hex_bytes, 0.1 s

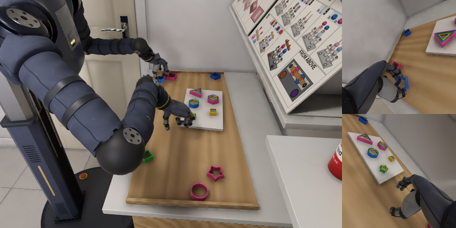R 24 578 668, 0 100 0, 96 0 29, 57, tips 15 11 124, 24 82 125, 7 83 126, -10 40 66, -21 39 60. L -54 601 1072, 0 100 0, -72 0 -69, 29, tips 15 -22 124, 24 -67 125, 6 -66 125, -10 -40 61, -21 -40 55. Base. Camera 660, 0 62 79, 100 0 0

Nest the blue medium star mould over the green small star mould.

79C6F17FF7EB80475F6898008008008008008008008008008008008008008008008F28437CF7FD8028D3D9E8008008008008008008008008008007FD7E87FA8027EB800800800
